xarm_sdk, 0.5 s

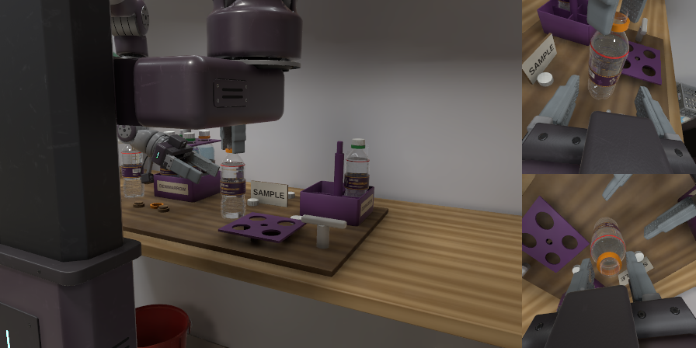R 369 34 186, 4 2 -100, 50 86 4, 46. L 352 103 119, 12 -90 -41, -99 -14 1, 80. Base. Camera -447 -482 315, 86 47 -20, 48 -88 0
right.set_servo_cartesian([369.1, 34.3, 185.9, 177.8, 1.4, 149.6])
right.set_gripper_position(419)
left.set_servo_cartesian([352.4, 102.7, 118.5, 178.7, -65.5, -80.9])
left.set_gripper_position(720)
base.move(0.0, 0.0, 0.0)

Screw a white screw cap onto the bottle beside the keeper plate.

right.set_servo_cartesian([369.9, 28.6, 220.4, 177.7, 1.3, 145.5])
left.set_servo_cartesian([352.3, 102.6, 118.6, 178.8, -65.5, -80.9])
base.move(0.0, -0.2, 0.0)
